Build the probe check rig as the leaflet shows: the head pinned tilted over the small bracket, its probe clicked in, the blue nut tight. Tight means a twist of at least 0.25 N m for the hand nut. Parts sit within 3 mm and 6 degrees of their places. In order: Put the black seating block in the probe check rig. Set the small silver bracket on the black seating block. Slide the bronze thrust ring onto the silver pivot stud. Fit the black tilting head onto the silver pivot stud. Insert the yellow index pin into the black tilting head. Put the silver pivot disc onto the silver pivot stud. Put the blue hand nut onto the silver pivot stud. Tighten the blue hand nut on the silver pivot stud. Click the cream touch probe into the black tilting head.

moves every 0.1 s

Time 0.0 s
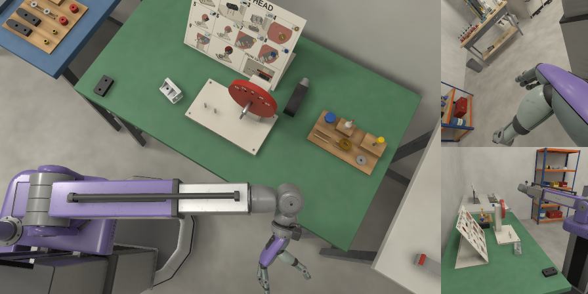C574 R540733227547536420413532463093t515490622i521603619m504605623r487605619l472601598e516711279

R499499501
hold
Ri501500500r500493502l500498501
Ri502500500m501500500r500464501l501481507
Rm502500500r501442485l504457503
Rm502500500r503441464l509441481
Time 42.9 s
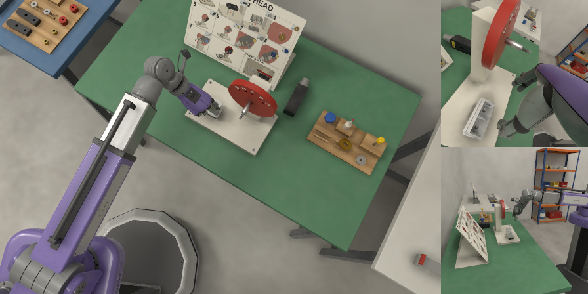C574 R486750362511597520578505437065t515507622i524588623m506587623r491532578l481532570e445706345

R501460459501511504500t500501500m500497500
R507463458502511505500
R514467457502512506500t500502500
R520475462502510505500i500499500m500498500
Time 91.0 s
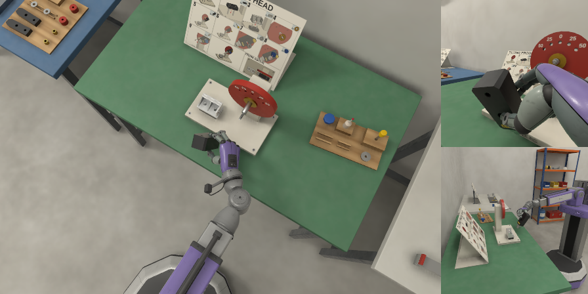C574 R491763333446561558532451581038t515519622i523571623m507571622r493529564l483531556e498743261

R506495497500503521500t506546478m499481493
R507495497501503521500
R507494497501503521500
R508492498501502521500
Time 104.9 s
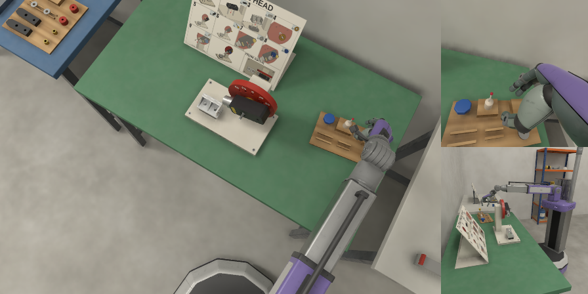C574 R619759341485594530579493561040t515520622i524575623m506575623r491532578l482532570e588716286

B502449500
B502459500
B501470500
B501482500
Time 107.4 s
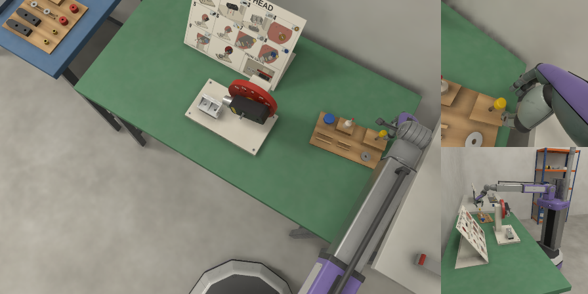C574 R642768342496600494562507578040t515520622i524575623m506575623r491532578l482532570e615716301

R494515501
R496514501500500499500
R497511501
R498509501
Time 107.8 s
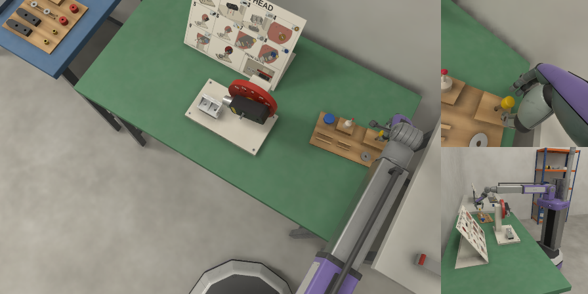C574 R640773343497600494562507578040t515520622i524575623m506575623r491532578l482532570e613721301

hold
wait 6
R500498499
hold
hold
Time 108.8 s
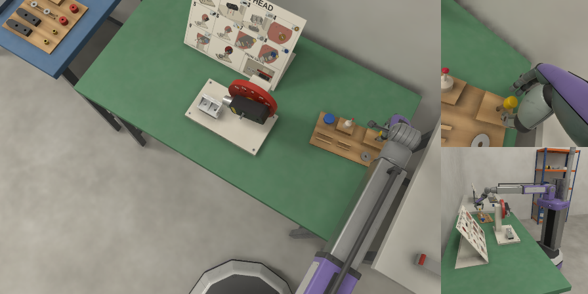C574 R640774344497600494562507578040t515520622i524575623m506575623r491532578l482532570e613722302

hold
Rt500504500i500496500m500497500
Rt500506500i500495500m500495500
Ri500494500
R500499499t500505500i500494500m500495500
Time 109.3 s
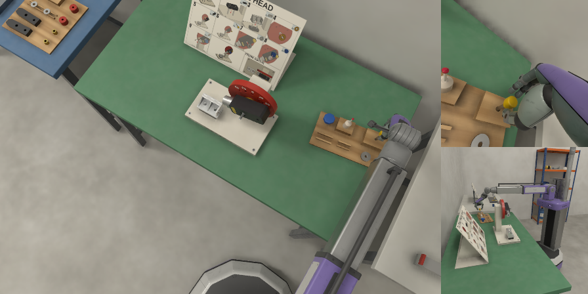C574 R640774344497600494562507578029t515526622i524569623m506571623r491532578l482532570e613722302

Rt500504500i500494500m500495500
Rt500504500i500494500m500495500
Rt500505500i500494499m500495500
Rt500505500i500494499m500495500
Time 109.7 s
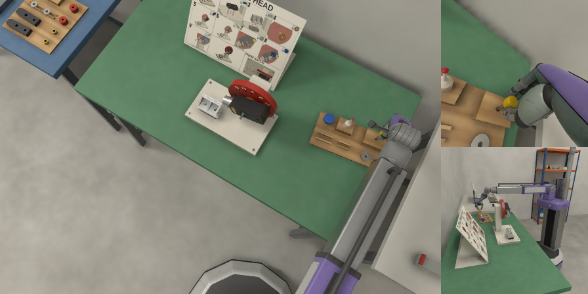C574 R640774343497600494562507578018t515530623i524562623m506564623r491532578l482532570e613722301

Rt500500499m500495500
Ri500502500m500495500
Rt500500499m500495500
Rt500502500i500501500m501500500
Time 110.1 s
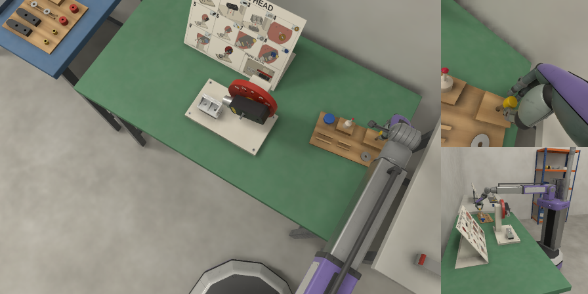C574 R640775344497600494562507578018t515528622i524563623m506559623r491532578l482532570e613722302

Rt501509498i499497500m500498499r500499498l501500499
Rt501512497i499495499m500497498r501499496l502499496
Rt501510497m499495498
Rt501511496i499495499m499494497r500499496l502499496
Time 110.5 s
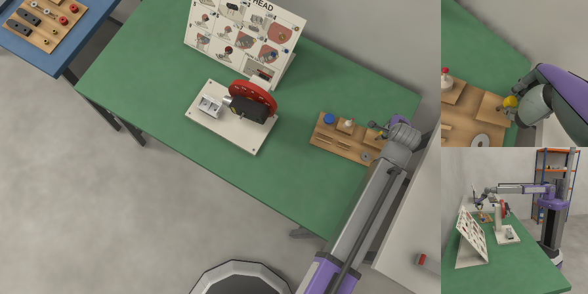C574 R640775343497600494562507578015t515531622i523561622m506560623r492531576l483531567e613722301

Rt501513496i499494499r500499496l501499496
R500498499t501514495i499493498m500494497r500499496l501499496
R500495499t501515495i499492498m500493497r500499496l501500496
R500491499r500499496l501500496
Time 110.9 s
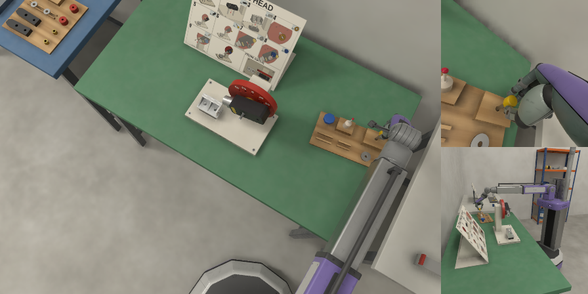C574 R640774343497600494562507578013t515531622i524561623m506559622r492529571l484530561e613722301

R499485499r500499496
R499482499r500499496l500500498
R499479499r500499496l500500498
R499478500
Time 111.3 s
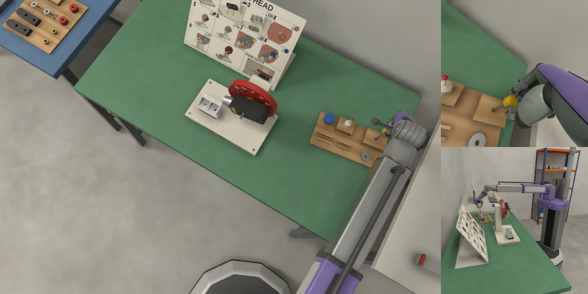C574 R640767344497600494562507578013t515532622i524561623m506559622r492528567l483530558e613717301

R492475503504498500500
R482472507508497501500r500501497l500501500
R469467511514495501500
R460465514517493500500
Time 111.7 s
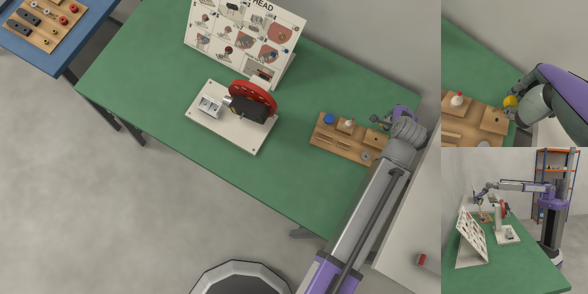C574 R632757347497600506558497581013t515532622i524561623m506559622r492529564l483531557e609710299

R454465516520492498500t501515495i498491498
R451465516521492498500t501517494i498490497m500492497
R450467514521492497500t502519493i498489497m500491496
R448468512521492497500t502520492
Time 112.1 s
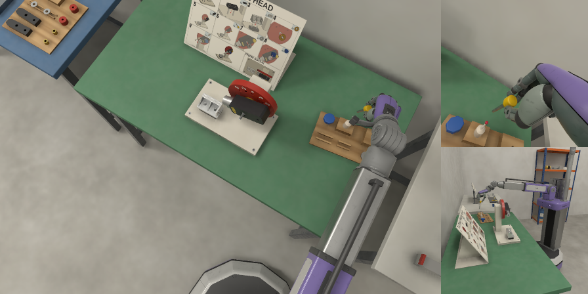C574 R614744355499595531549473583013t515532622i524561623m506558622r492529564l483531557e594707293

R448470509521493496500
R446470507521494495500i498489497
R446471504521494494500
R444472502521495494500
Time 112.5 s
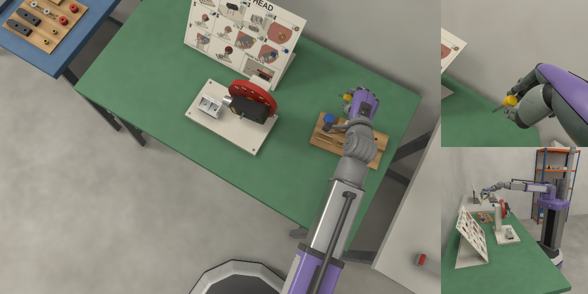C574 R594732359502583555539448576013t515532621i524561623m506558622r492529564l483531557e577707287

R443474499521496494500
R442475496521496494500
R442477492522497494500
R442478489522498493500
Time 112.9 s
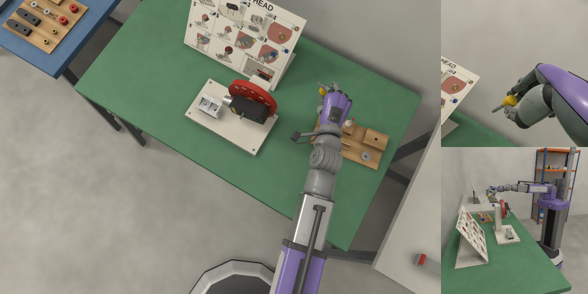C574 R572722358506565576531426561013t515532621i524561623m506558622r492529564l483531557e559712280

R442481485522500493500
R442483482521500493500
R441486478521502494500
R440488474521503494500
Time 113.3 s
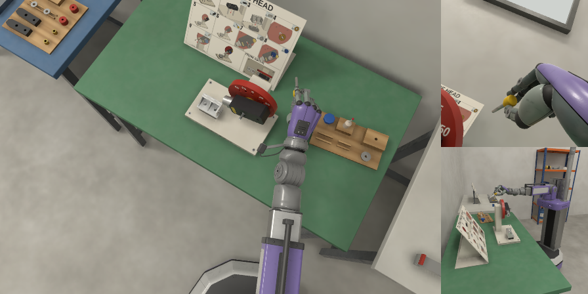C574 R551715352513541590523410538013t515532621i524561623m506558622r492529564l483531557e540719272

R443494469521504495500
R445499466521505495500
R447506463520507496500
R451513461518510497500
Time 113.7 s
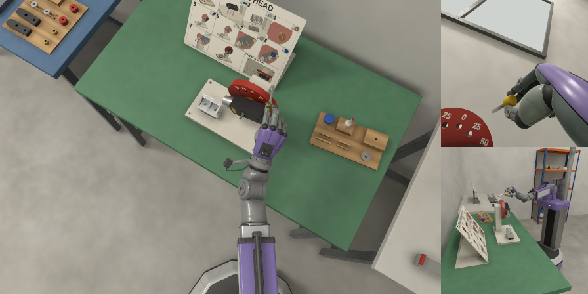C574 R530715340523516596519403511012t515532621i524561623m506558622r492529564l483531557e521730263

R456522460516512499500
R461531461514513500500
R468542466511514501500
R475548471508515502500
